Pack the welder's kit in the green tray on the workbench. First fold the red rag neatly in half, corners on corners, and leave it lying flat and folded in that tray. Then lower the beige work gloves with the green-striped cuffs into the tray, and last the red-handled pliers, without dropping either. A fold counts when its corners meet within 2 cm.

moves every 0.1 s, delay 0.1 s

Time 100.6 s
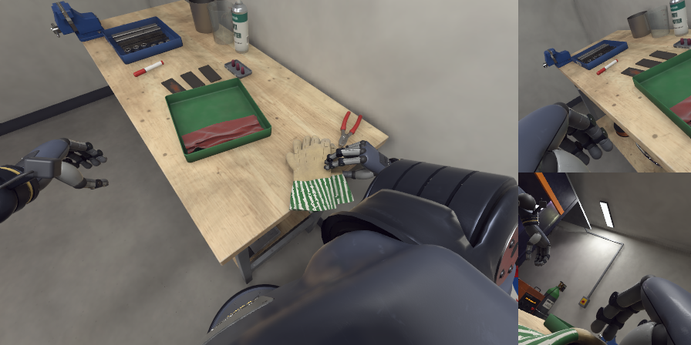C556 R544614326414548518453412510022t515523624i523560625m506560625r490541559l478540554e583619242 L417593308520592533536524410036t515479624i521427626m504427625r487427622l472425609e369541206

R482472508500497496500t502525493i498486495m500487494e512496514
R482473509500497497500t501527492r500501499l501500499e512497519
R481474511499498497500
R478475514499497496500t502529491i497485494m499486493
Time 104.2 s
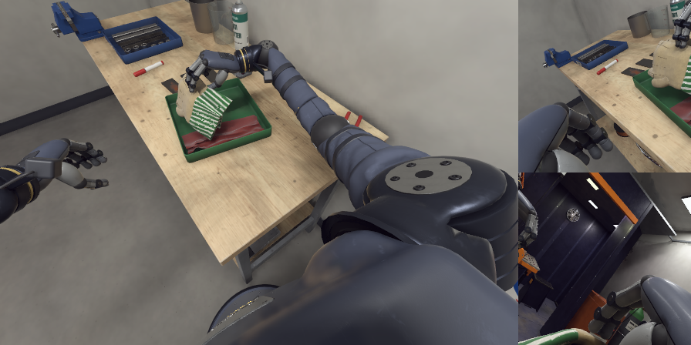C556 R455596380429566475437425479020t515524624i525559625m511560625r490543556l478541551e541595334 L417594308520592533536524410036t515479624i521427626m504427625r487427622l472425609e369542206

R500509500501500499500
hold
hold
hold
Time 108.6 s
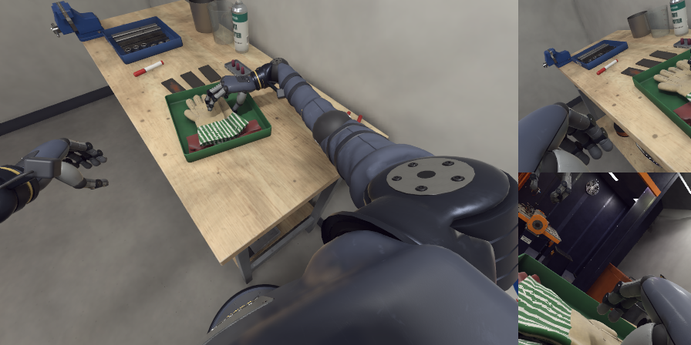C556 R467620388441578480426437475064t515506625i524584625m506584625r490541562l478539557e542593335 L417593308520592533536524410036t515479624i521427626m504427625r487427622l472425609e369541206

R500500500t500501500r500500502
R500501500r500500502
R501502500
R502502501
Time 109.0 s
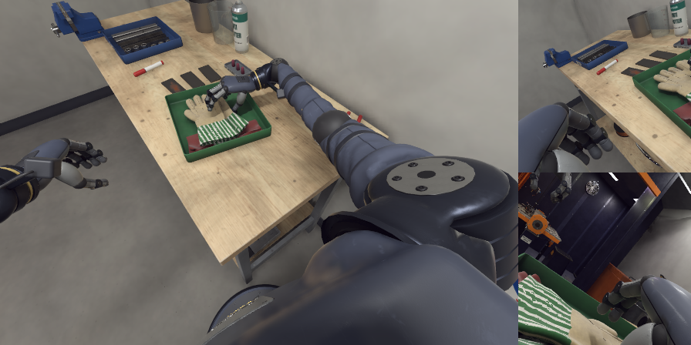C556 R467620388441578480426437475063t515507624i524584625m506584625r490541565l479539560e542592335 L417593308520592533536524410036t515479624i521427626m504427625r487427622l472425609e369541206

R503502502r500499501
R505501503
R507501504
R509500505500500498500
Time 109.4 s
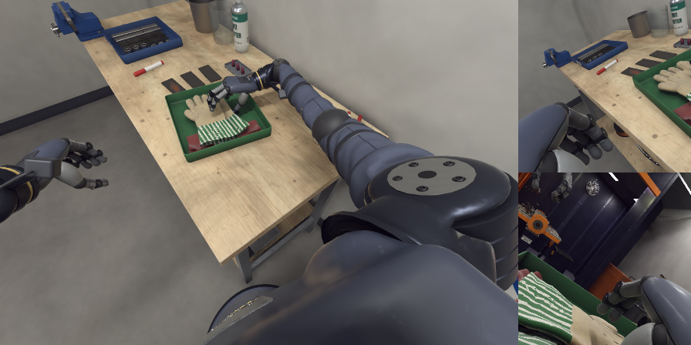C556 R469621389440578480426437475063t515507624i524584625m506584625r490540566l479540560e541592336 L417593308520592533536524410036t515479624i521427626m504427625r487427622l472425609e369541206

R510500505t500502500
R510499505501500498500
R510500505501500498500
R509500505501500498500t500501500
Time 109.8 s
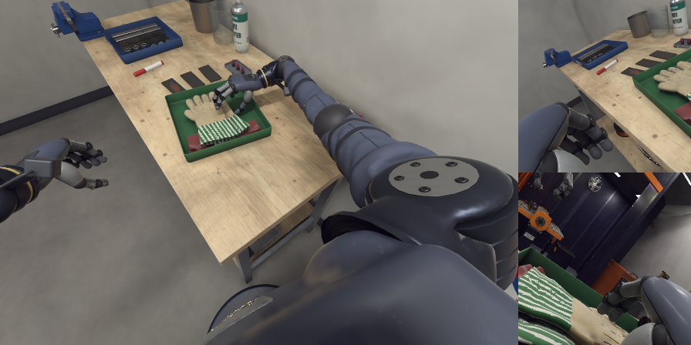C556 R474621391443580480425440474061t515508624i524584625m506584625r490540566l479540560e542590337 L417593308520592533536524410036t515479624i521427626m504427625r487427622l472425609e369541206

R507499504501500497500
R505498503501500497500
R502498502
hold
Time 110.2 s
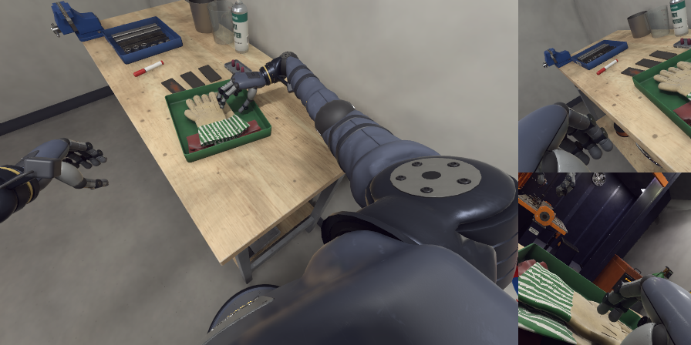C556 R477621393446582481422443474061t515509624i524584625m506584625r490540566l479540560e543588338 L417593308520592533536524410036t515479624i521427626m504427625r487427622l472425609e369541206

hold
hold
R501487499502502498500t500494500i499506500m500506500
R502474497505505496500
R505467495507507496500t500496500i500505500e537505493
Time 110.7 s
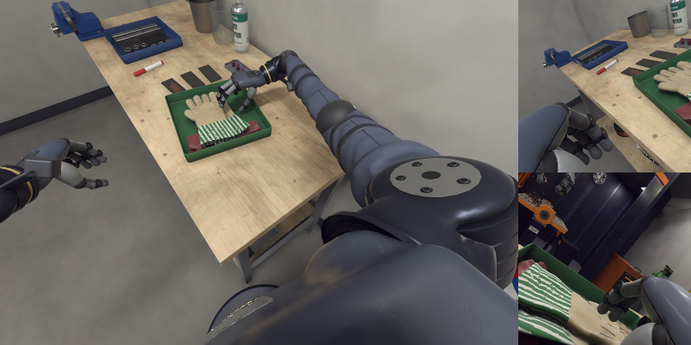C556 R477619393447583483421444474063t515508624i524585626m506586625r490540566l479540560e545588337 L417593308520592533536524410036t515479624i521427626m504427625r487427622l472425609e369541205

R509466493507508495500e539499493
R521473492506510494500
R534483491506512494500
R543493490505512494500
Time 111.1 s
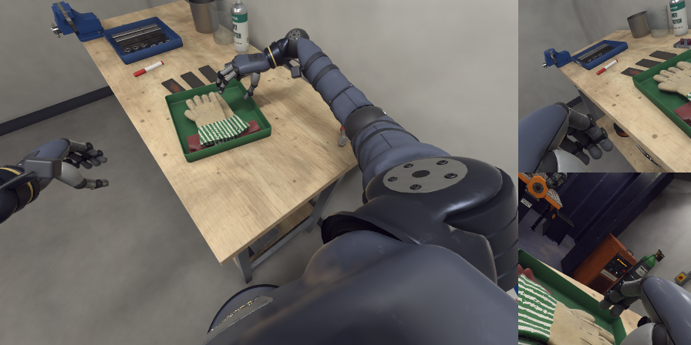C556 R482605391453588499414454479072t515504624i524590626m506590625r490540566l479540560e563589334 L417594308520592533536524410036t515479624i521427626m504427625r487427622l472425609e369542206

R548501490504512495500
R549505490504512495500
R548506490504511494500e554469473
R541505491503510495500e544467476
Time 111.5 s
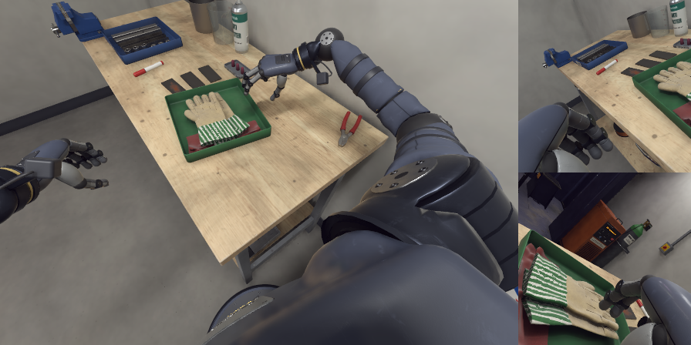C556 R505605387464592515407464495072t515504624i524590626m506590625r490540566l479540560e594580320 L417593308520592533536524410036t515479624i521427626m504427625r487427622l472425609e369542206

R534504493502508496500e529484477
R534505493502508495500e518507475
R540507492503509494500e513526468
R547508491503511494500e512528463
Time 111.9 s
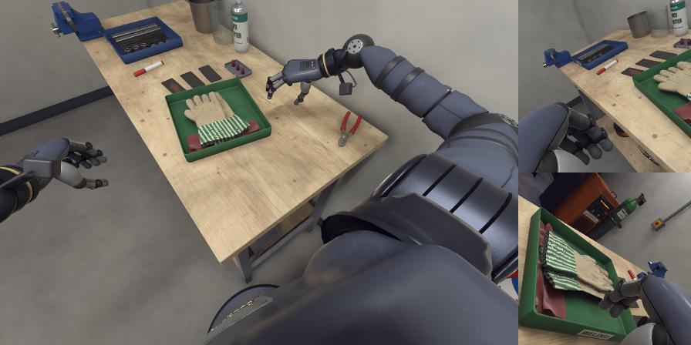C556 R520606384472593523405470505072t515504624i524590626m506590625r490540566l479540560e603577311 L417593308520592533536524410036t515479624i521427626m504427625r487427622l472425609e369541206

R551507491503512494500
R551507491503513493500
R549508491503513493500
R548508491503512494500
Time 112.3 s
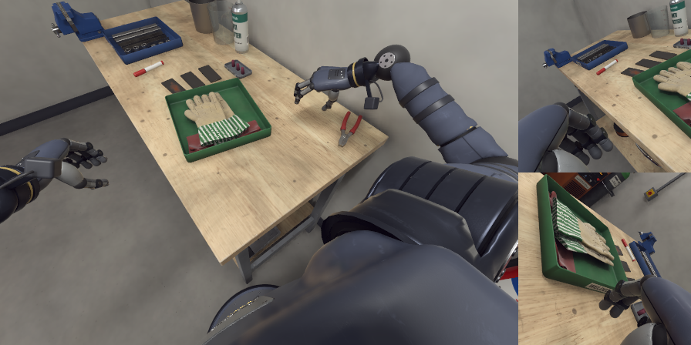C556 R542609381485593533405477521072t515504624i524590626m506590625r490540566l479540560e607588295 L417593308520592533536524410036t515479624i521427626m504427625r487427622l472425609e369542206

R546508492503511494500
R544508492503511494500
R539508493502510494500
R531506494502507495500
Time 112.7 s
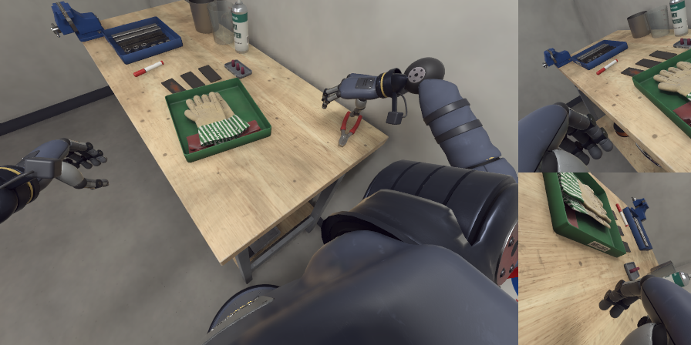C556 R562611377499592540408483536072t515504624i524590626m506590625r490540566l479540560e609594281 L417593308520592533536524410036t515479624i521427626m504427625r487427622l472425609e369542206

R517503497501504498500
R505502499
hold
hold
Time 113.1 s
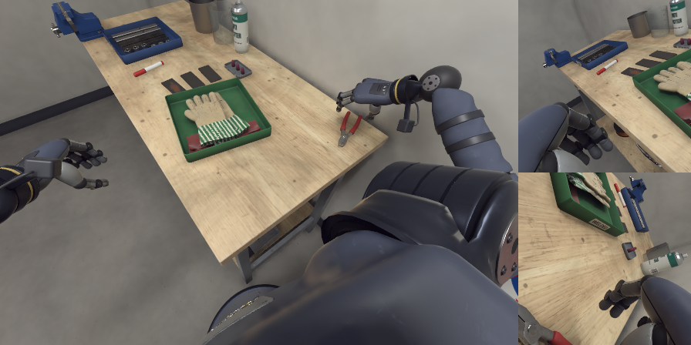C556 R571613376505591541411485543072t515504624i524590626m506590625r490540566l479540560e609595276 L417593308520592533536524410036t515479624i521427626m504427625r487427622l472425609e369542206

R502508502496501499500t500501500m500499500
R503516504492503498500i500499500
R504521505490504497500e504489511
R504523505490504498500e504489512
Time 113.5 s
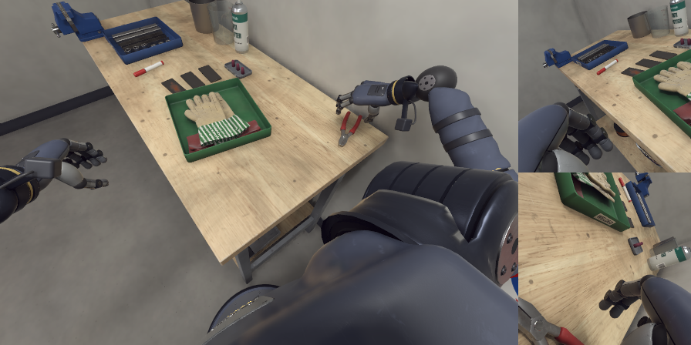C556 R572618377508594533412491546071t515504624i524590625m506590625r490540566l479540560e610593279 L417593308520592533536524410036t515479624i521427626m504427625r487427622l472425609e369542206

R504520504493503499500
R502515502496502499500
R500511500
R500508500
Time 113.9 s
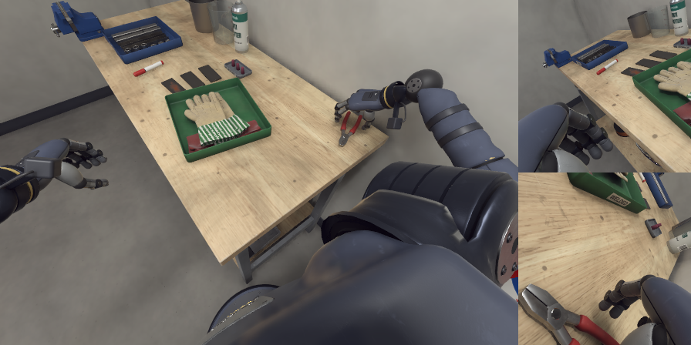C556 R574625378511597524413497550070t515504624i524590625m506590625r490540566l479540560e611591281 L417593308520592533536524410036t515479624i521427626m504427625r487427622l472425609e369541206

R500507500
R500506500
hold
R500501500
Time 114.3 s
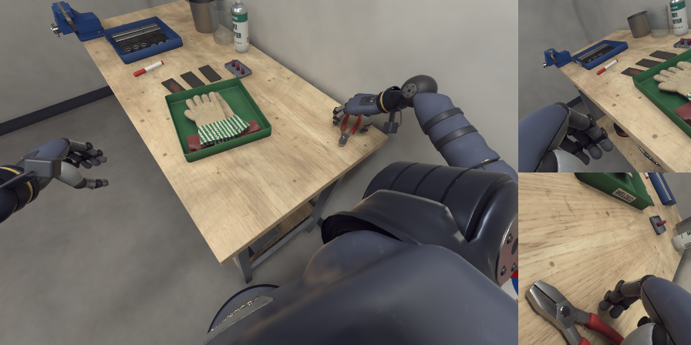C556 R574629378511597524414497550070t515504624i524590625m506590625r490540566l479540560e610592281 L417593308520592533536524410036t515479624i521427626m504427625r487427622l472425609e369541206

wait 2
Rt500508500i500492500m500492500
Rt500512500i500488500m500488500
Rt500511500i500488500m500488500
Rt500510500i500488500m500488500
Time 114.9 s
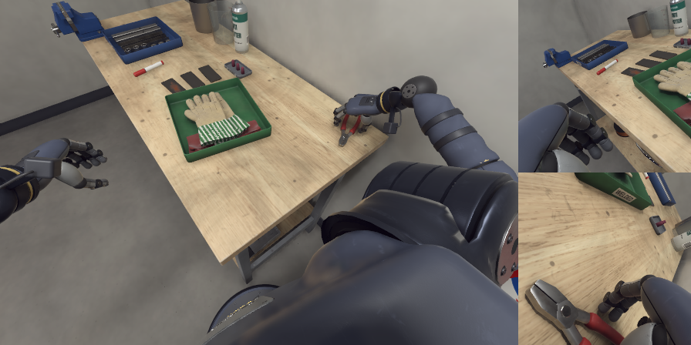C556 R574629378511596524414497550057t515511625i524584626m506582625r490540566l479540560e610592281 L417593308520592533536524410036t515479624i521427626m504427625r487427622l472425609e369541206

Rt500505500i500488500m500488500
Rt500497500i500487500m500501500
Rt501507499i500497499m500496498
Rt502526494i499492497m500490496r500500498l500500498
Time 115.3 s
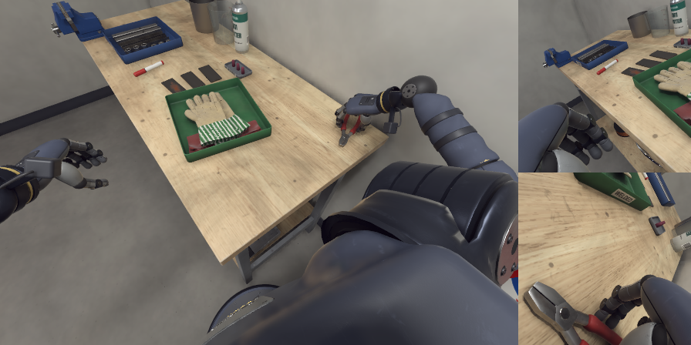C556 R574629378511596524414497550046t515513625i524573626m506575626r490540566l479540560e610592281 L417593308520592533536524410036t515479624i521427626m504427625r487427622l472425609e369541206

Rt504541488i498486495m499483494r500500497
Rt504542486i498482495m499481493r500500497l501500497
Rt505542486i498479495m499478493r500500497
Rr500500497l501501498
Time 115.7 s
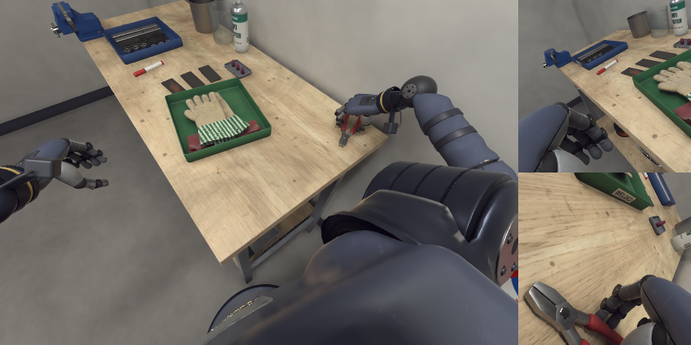C556 R574629378511596524413497550042t514517624i524574625m506574625r490540563l479540558e610592281 L417593308520592533536524410036t515479624i521427626m504427625r487427622l472425609e369542206

Rr500500497l500500498
Rr500500497l500500498
hold
R501500500t505542485r500501497l500501498
